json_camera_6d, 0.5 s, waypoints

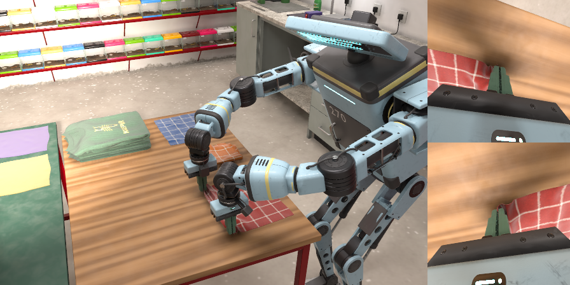R -41 166 1481, 7 85 52, 91 -26 31, 2. L 56 279 1283, 7 85 52, -91 27 -31, 2. Base. Camera 1693, -2 -86 -50
{"right": {"position": [-0.041, 0.166, 1.481], "rotation": [-0.404, -0.455, 0.794, 0.912, -0.262, 0.314], "gripper": 0.002}, "left": {"position": [0.056, 0.279, 1.283], "rotation": [0.404, 0.454, -0.795, -0.912, 0.268, -0.310], "gripper": 0.002}, "base": [0.000, 0.000, 0.000]}

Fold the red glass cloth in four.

{"right": {"position": [-0.012, 0.117, 1.470], "rotation": [-0.405, -0.454, 0.794, 0.911, -0.272, 0.309], "gripper": 0.005}, "left": {"position": [0.086, 0.231, 1.272], "rotation": [0.404, 0.451, -0.796, -0.911, 0.277, -0.306], "gripper": 0.000}, "base": [0.000, 0.000, 0.000]}
